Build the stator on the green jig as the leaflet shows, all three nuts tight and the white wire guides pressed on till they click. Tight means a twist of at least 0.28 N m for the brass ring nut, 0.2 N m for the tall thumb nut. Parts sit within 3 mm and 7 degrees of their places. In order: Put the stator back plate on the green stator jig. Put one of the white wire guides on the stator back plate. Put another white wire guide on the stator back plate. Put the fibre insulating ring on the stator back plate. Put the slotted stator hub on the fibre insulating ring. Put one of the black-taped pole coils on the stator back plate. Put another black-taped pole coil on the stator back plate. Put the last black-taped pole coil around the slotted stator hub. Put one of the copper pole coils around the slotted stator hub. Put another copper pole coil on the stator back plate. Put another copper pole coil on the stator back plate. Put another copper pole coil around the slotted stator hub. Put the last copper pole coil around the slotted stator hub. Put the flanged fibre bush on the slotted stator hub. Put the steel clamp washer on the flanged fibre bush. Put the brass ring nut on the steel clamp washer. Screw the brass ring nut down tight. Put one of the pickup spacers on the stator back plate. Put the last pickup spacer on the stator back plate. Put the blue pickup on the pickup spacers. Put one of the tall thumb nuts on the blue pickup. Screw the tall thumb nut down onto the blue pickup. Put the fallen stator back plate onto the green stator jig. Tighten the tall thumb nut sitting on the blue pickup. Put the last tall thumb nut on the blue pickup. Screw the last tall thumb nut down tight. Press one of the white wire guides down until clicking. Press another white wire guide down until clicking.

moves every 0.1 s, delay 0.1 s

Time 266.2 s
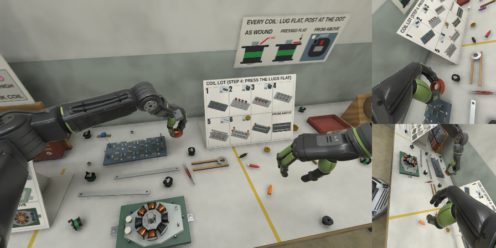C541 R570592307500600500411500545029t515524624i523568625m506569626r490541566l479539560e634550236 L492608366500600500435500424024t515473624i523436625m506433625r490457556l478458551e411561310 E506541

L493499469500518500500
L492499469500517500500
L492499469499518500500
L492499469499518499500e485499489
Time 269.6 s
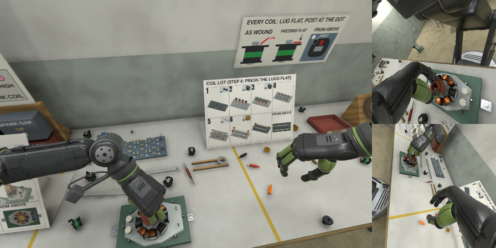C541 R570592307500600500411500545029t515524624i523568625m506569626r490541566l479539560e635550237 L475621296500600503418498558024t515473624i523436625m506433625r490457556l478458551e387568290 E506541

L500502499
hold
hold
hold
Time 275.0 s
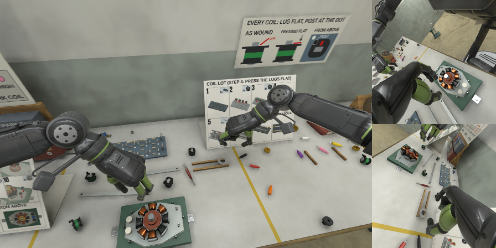C541 R544615350500600500400500498033t515513612i515579610m507543574r490540566l478539559e608556288 L465604305499600502402499520033t515478624i524430625m506429625r490461564l479462558e378559277 E506541

R494541509501491500500 L479483517499483500500
R499534502501495499500m500500501r500500501l500500501 L479484517500483500500r500499501l500499501
R501519499 L479484517500483500500r500499501l500500501
R501506499 L479484517500483500500
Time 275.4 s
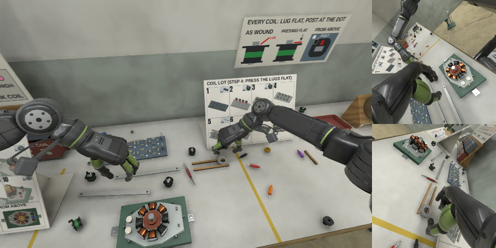C541 R541631354500600500401500486033t515513610i515580610m506543574r490540566l479539560e596567295 L455597313500600500400500494033t515477624i524430625m506429625r490460565l479461559e373556269 E506541

L482486514500486500500
R501499499500500500500 L487489511500489500500
L493494506500494500500
L498497501500498501500
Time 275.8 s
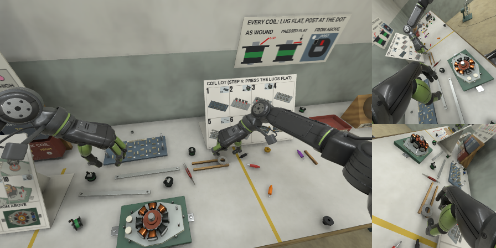C541 R541632354500600500401500486033t515513610i515580610m506543574r490540566l479539560e596568295 L448592320501600500403501474033t515477624i524430625m506429625r490460566l478461559e372554264 E506541

hold
R501498499
hold
hold
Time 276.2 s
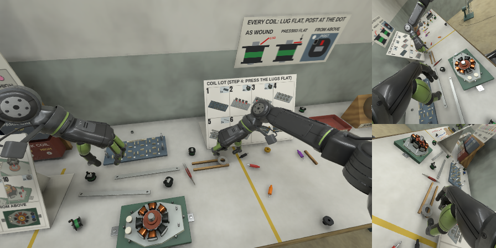C541 R541632354500600500401500486033t515513610i515580610m506543574r490540566l479539560e596568295 L447592319500600500404500474033t515477624i524430625m506429625r490460566l478461559e371554264 E506541

L502499499
hold
L502499499
hold
hold
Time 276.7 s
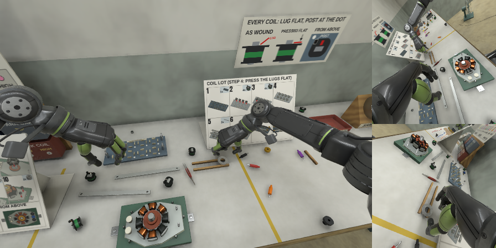C541 R541632354500600500401500486033t515513610i515580610m506543574r490540566l479539560e596568295 L448592320500600500404500474033t515477624i524430625m506429625r490460566l478461559e372554264 E506541

R498503498
R494508498e495502502
R495514498e493505503
R499517499e494508501
R500518499
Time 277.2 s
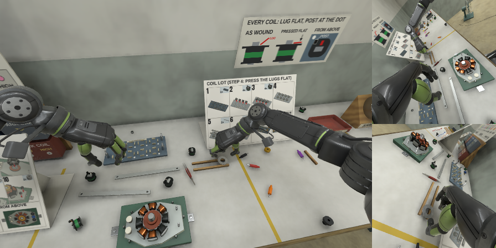C541 R540636354500600500401500486033t515513610i515580610m506543574r490540566l479539560e595569295 L448592320500600500404500474033t515477624i524430625m506429625r490460566l478461559e372554264 E506541

R501516499
R501512499
R501507499
hold
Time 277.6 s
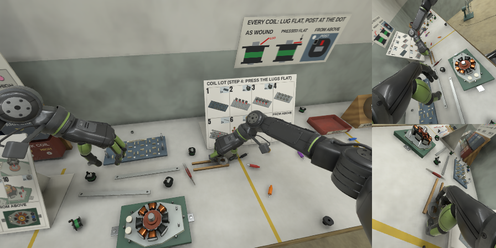C541 R540643354500600500401500486033t515513610i516580610m506543574r490540566l479539560e592573295 L448592320500600500404500474033t515477624i524430625m506429625r490460566l478461559e372554264 E506541

R501501499
Rt501505497i500496498
hold
Ri500496498
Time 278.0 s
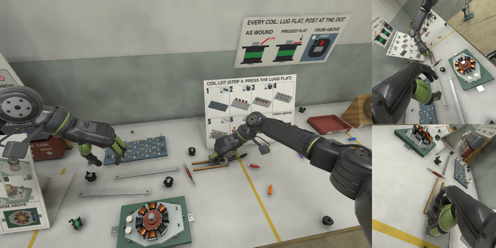C541 R540644354500600500401500486032t516515609i516579610m506543574r490540566l479539560e592574296 L448592320500600500404500474033t515477624i524430625m506429625r490460566l478461559e372554264 E506541

Rt500503499i500497499
Rt501505500i501495500
Ri501495500
Rt500499500i500499500
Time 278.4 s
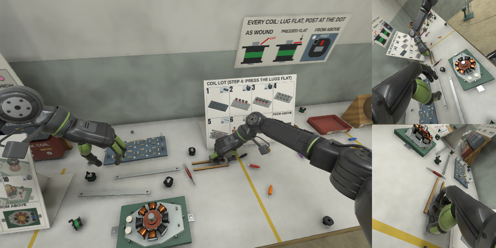C541 R540644354500600500401500486024t516520607i516574608m506543574r490540566l479539560e592573295 L448592320500600500404500474033t515477624i524430625m506429625r490460566l478461559e372554264 E506541

Rt499501499i500498499m500500499r500500499l500500499
Rt500504498i501496498m500500497r500500497l501500497
Rt500506498i501494498
Rm500500497r500500497l501501497
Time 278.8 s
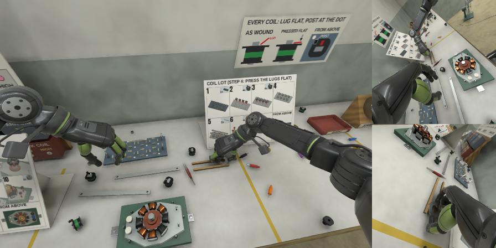C541 R540644354500600500401500486023t516520606i517572607m506544573r490540565l479539558e592573295 L448592320500600500404500474033t515477624i524430625m506429625r490460566l478461559e372554264 E506541

Rt501506499i501493498m500500497r500500497
Rm500500497r500500497l500500498
Rm500500497r500500497l500500498
Rt500504499i500497499m500500497r500500497l500500498
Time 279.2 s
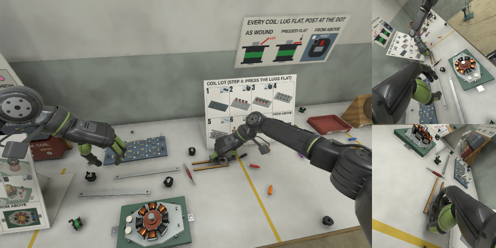C541 R540643354500600500401500486021t517521606i517571607m506544569r490540561l479540555e592573296 L448592320500600500404500474033t515477624i524430625m506429625r490460566l478461559e372554264 E506541

hold
R500496499r500502499l500501500
R500490499
R501475499
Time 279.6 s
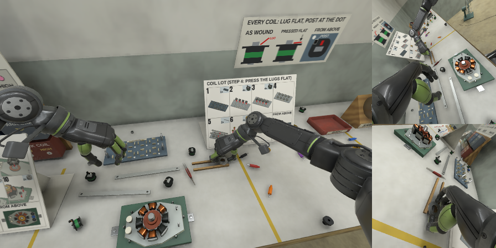C541 R540643354500600500401500486021t517522606i517572607m506544566r490541559l479540553e592573295 L448592320500600500404500474033t515477624i524430625m506429625r490460566l478461559e372554264 E506541

R501461499
R501455499m500500501r500500501e508477501
R500457499e506476501
R501473499
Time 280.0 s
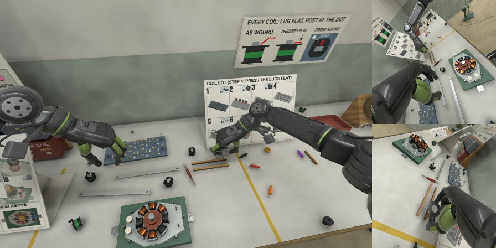C541 R540629354500600500401500486021t517522606i517572607m506544566r490542559l478541554e596566295 L448592319500600500404500474033t515477624i524430625m506429625r490460566l478461559e372554264 E506541

hold
hold
R500500499
hold
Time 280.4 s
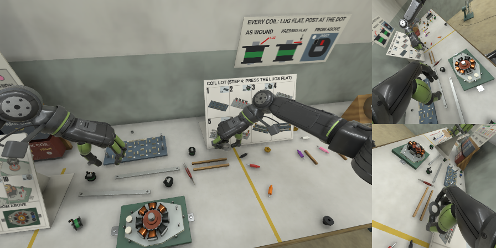C541 R540622354500600500401500486021t517522606i517572607m506544567r490542559l479541554e597562295 L448591320500600500404500474033t515477624i524430625m506429625r490460566l478461559e372554264 E506541

hold
hold
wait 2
R499486497500501500500
R496472494500502500500
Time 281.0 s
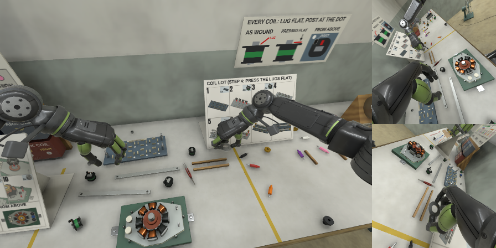C541 R539622353500600500401500486021t517522606i517572607m506544567r490542559l479541554e597562295 L448591320500600500404500474033t515477624i524430625m506429625r490460566l478461559e372554264 E506541

R487466486500503501500
R476469476500503501500e510483494
R468479469500503500500e507484496
R464491465500504500500e504489498
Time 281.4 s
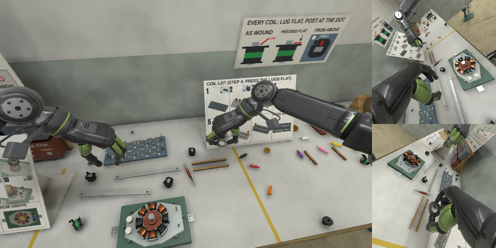C541 R531609346500600500400500490021t517522606i517572607m506544567r490542559l479541554e601557293 L448592320500600500404500474033t515477624i524430625m506429625r490460566l478461559e371555264 E506541

R461498462500504501500e501495500
R462497463500503501500e497493502
R462499463500503501500e492489505
R462499463500503501500e488488507
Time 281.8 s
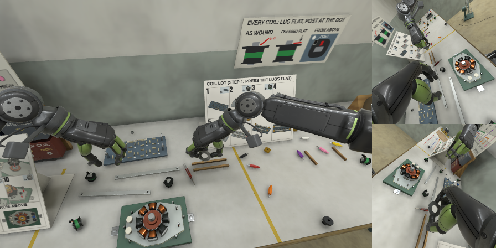C541 R514608331500600500400500496021t517522606i517572607m506544567r490542559l479541554e601552293 L448592320500600500404500474033t515477624i524430625m506429625r490460566l478461559e372554264 E506541

R462499462499504501500 Le499499501
R461498462499504500500
R461498463500503500500
R462500462500503501500
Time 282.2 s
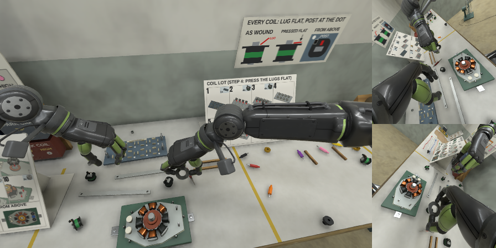C541 R497608315501600500400501501021t517522606i517572607m506544567r490542559l479541554e594545297 L448592320500600500404500474033t515477624i524430625m506429625r490460566l478461559e372554264 E506541

R462502462500504501500
R464506464499504501500
R472520472499503501500i501494499m500501499r499500499
R481533480500503501500t501505499l500500499
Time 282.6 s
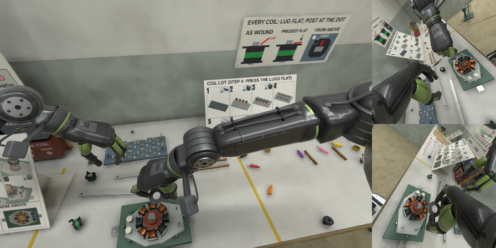C541 R481610300500600500400500507021t517522606i517572607m506544567r490542559l479541554e580539303 L448592320500600500404500474033t515477624i524430625m506429625r490460566l478461559e372554264 E506541

R492536489i501493498m500501498r500501498l500500498
R499531497
R501517500500500500500m500500498r500501498l500501498
hold
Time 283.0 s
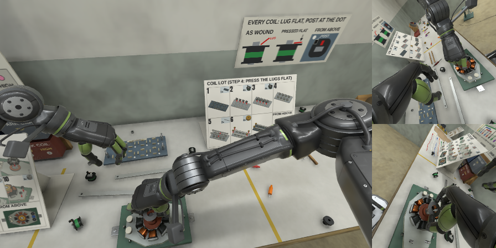C541 R477625296500600500400500509021t517522607i517571608m506545565r490543557l478541552e573550306 L448592320500600500404500474033t515477624i524430625m506429625r490460566l478461559e372554265 E506541

hold
hold
R501499499
hold
R502499500
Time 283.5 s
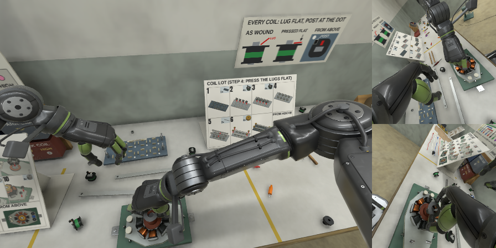C541 R477626296500600500400500508021t517522607i517571608m506545564r490543556l478542551e572551306 L448592320500600500404500474033t515477624i524430625m506429625r490460566l478461559e372554264 E506541

hold
hold
hold
R501500498497500502500
R501502498495500503500
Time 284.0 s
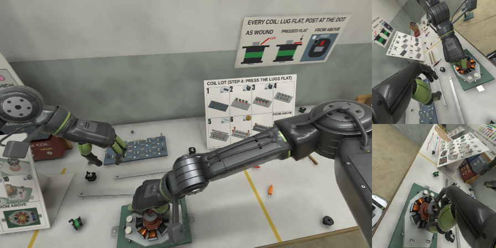C541 R478625296500600500400500508021t517522607i517571608m506545564r490543556l478542551e573551306 L448592320500600500404500474033t515477624i524430625m506429625r490460566l478461559e372554264 E506541

R501504499496500503500
R500505499
R501504499
R501502499
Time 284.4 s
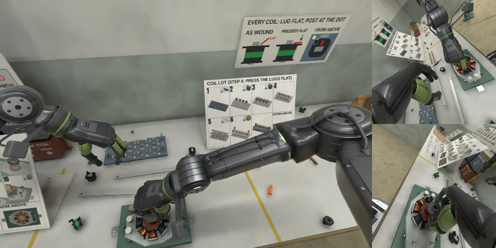C541 R477627296497600495400497508021t517522607i517571608m506545564r490543556l478542551e574553305 L448592320500600500404500474033t515477624i524430625m506429625r490460566l478461559e372554264 E506541

R501503499
R501504499
R501503499
R501501499
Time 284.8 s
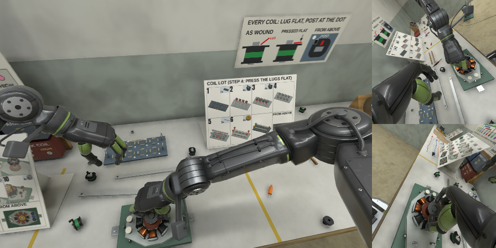C541 R477629296497600495400497508021t517522607i517571608m506545564r490543556l478542551e574555305 L448592320500600500404500474033t515477624i524430625m506429625r490460566l478461559e372554264 E506541

hold
hold
R501503499
R501507499
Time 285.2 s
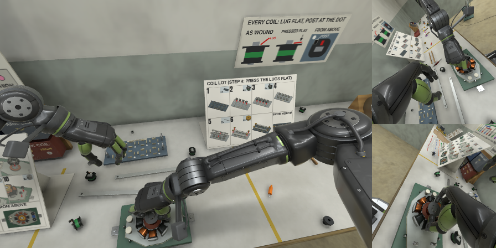C541 R477630296497600495400497508021t517522607i517571608m506545564r490543556l478542551e574555305 L448592320500600500404500474033t515477624i524430625m506429625r490460566l478461559e372554265 E506541

R501506499
R501503499
Rt499506498m500500499
Rt499504499i501495499
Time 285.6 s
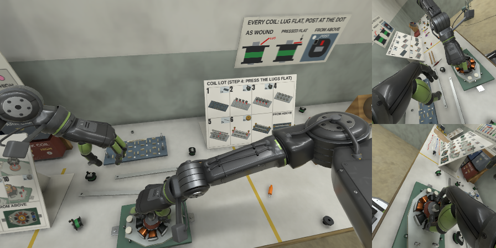C541 R477632296497600495400497508021t517522606i517571608m506545564r490543556l478542551e574557305 L448592320500600500404500474033t515477624i524430625m506429625r490460566l478461559e372554265 E506541

Rt500501500i500498500
Rt500499500i500501500m500500501
Rt500496500i500503499
Rt499496501i500504500
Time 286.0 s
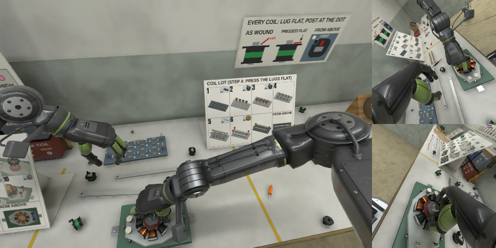C541 R477632296497600495400497508022t517521606i517572608m506545563r490543556l478542551e574557305 L448592320500600500404500474033t515477624i524430625m506429625r490460566l478461559e372554265 E506541

Rt500497500
Rt500499500m500500501r500500501l500500501
hold
R500498499m500499505r500499502l501498503
Rm500499507r500497504l501497504
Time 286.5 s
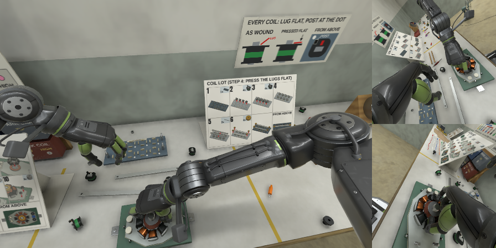C541 R477633296497600495400497508028t517518607i517576608m506545564r490543557l478542552e574557305 L448592320500600500404500474033t515477624i524430625m506429625r490460566l478461559e372554264 E506541

Rm500499507r500499503l501498505
R501499499t499500500m500500505r500500502
Rr500500502l500501503
R501498499r500500502l500500502
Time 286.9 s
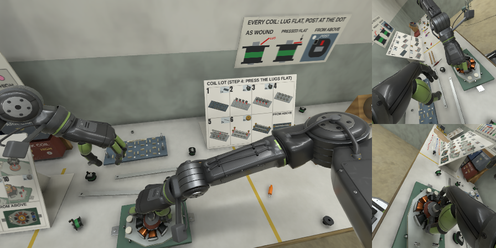C541 R477632296497600495400497508027t517518607i517576608m506543573r490541561l479539557e574557305 L448592320500600500404500474033t515477624i524430625m506429625r490460566l478461559e372554264 E506541

R501494499r500500502e498491501
R501488499r500500502l501500501e498487501
R501479499r500500502
R502470500500501500500r500500502
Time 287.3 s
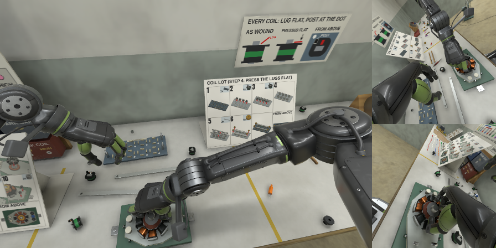C541 R477629296497600495400497508027t516518607i517576608m506544574r490541564l478539559e574553305 L448591320500600500404500474033t515477624i524430625m506429625r490460566l478461559e372554264 E506541

R508463503501504500500
R516460509501508499500t499496503i498506504r500499501
R527471518500512499500t499492508i499506507
R537484526500514500500i499506506
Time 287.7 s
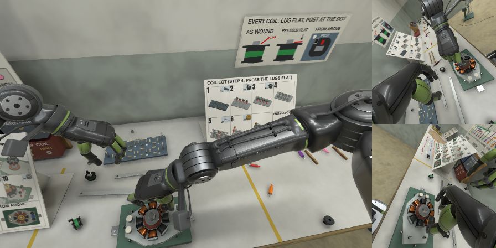C541 R481614298497600496401497515029t516517607i516577609m506544574r490541566l479539559e579543303 L448591320500600500404500474033t515477624i524430625m506429625r490460566l478461559e372554265 E506541

R541493529500514500500i500503504e536492484
R542496530501514499500t500499502
R541498529501514499500
R542498529500514499500
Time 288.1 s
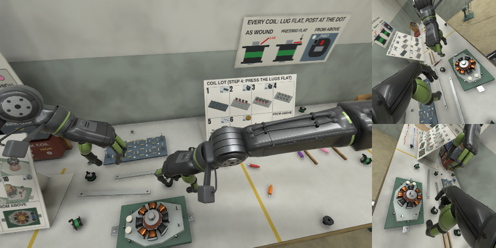C541 R497610311496600497407498536039t515509615i515584616m506544574r490540566l479539559e594540296 L448591320500600500404500474033t515477624i524430625m506429625r490460566l478461559e372554265 E506541

R542497529500514499500
R542497530501514499500
R542497530501514499500e519496483
R541497530501514499500
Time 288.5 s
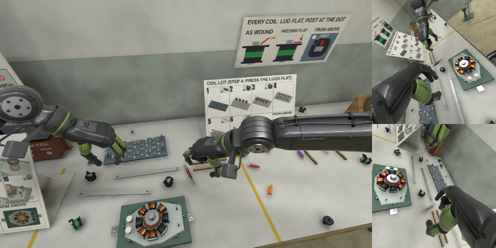C541 R516610324497600498417498555039t515510615i515584616m506544574r490540566l479539559e607540288 L448591320500600500404500474033t515477624i524430625m506429625r490460566l478461559e372554264 E506541

R542497530501515499500
R541498529500515499500
R541497529500514499500
R542497529500514498500
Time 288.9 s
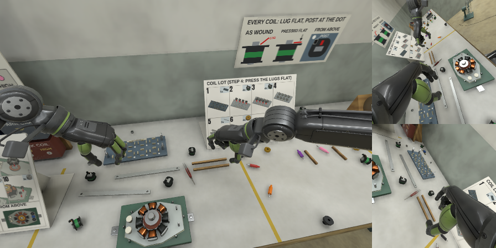C541 R534609338498600499431499573039t515510615i515584616m506544574r490540566l479539559e614540281 L448592320500600500404500474033t515477624i524430625m506429625r490460566l478461559e372554264 E506541

R542497529501514499500e506499493
R540497529501514499500e504498495
R534497525500512499500e501498498
R527498518500509499500e500501500
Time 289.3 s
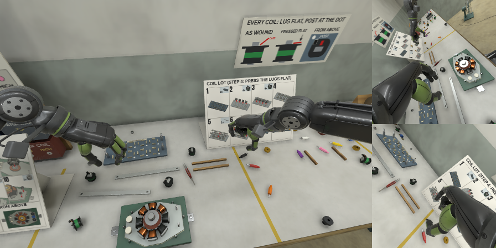C541 R552608351499600500448500586039t515510615i515584616m506544574r490540566l479539559e617540277 L448592320500600500404500474033t515477624i524430625m506429625r490460566l478461559e371554264 E506541

R514498509501505499500
R504499502
hold
R500499499500500500500
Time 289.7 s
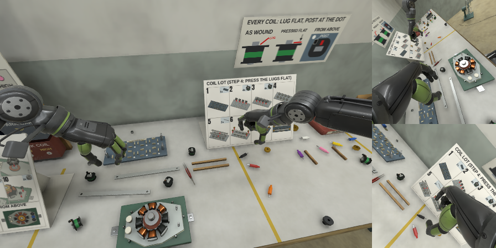C541 R559608356500600500456500590039t515510615i515584616m506544574r490540566l479539559e617540277 L448592320500600500404500474033t515477624i524430625m506429625r490460566l478461559e371554264 E506541

hold
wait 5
R500499498
hold
hold
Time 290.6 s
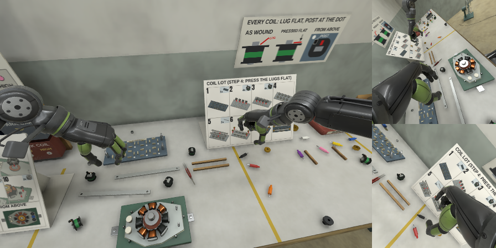C541 R559608356500600500456500590039t515510615i515584616m506544574r490540566l479539559e617540277 L448592320500600500404500474033t515477624i524430625m506429625r490460566l478461559e371554264 E506541

hold
Rt500499500i500501501m500500501
Rt501495504i501506505m499501512
Rt501488508i504514508m499509532
Rt496483507i505518506m499538546
Rt499485503i506513502m501559535
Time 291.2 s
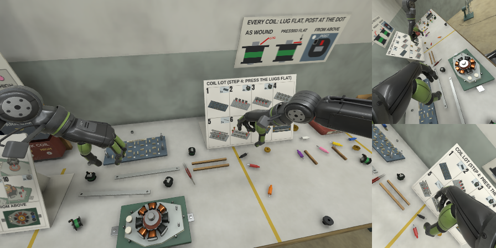C541 R559608356500600500456500590057t516500622i518597624m505548600r490540566l479539559e617540277 L448592320500600500404500474033t515477624i524430625m506429625r490460566l478461559e371554264 E506541

Rt502493500i505505500m501543516
Rt502496499i503501500m501524501
Rm501510500
Rm500507500
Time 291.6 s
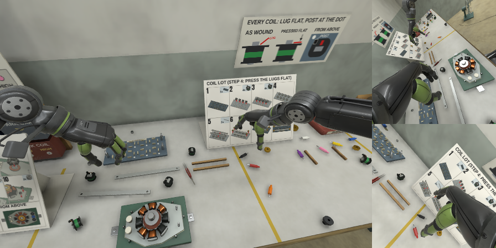C541 R559608356500600500456500590096t516489623i523605624m506602625r490540566l479539559e617540277 L448592320500600500404500474033t515477624i524430625m506429625r490460566l478461559e371554264 E506541

Rm500503500
B499497501
B495488503
B490477506
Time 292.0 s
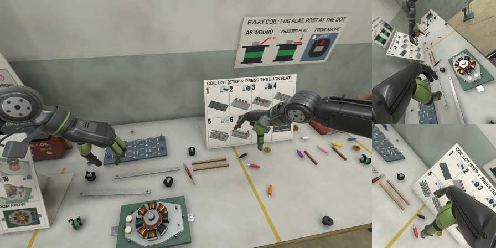C541 R559608356500600500456500590096t515488623i523606624m506606625r490540566l479539559e618540277 L448592320500600500404500474033t515477624i524430625m506429625r490460566l478461559e372554264 E506541

B485468508
B482459510
B479451513
R500499500 B477446514
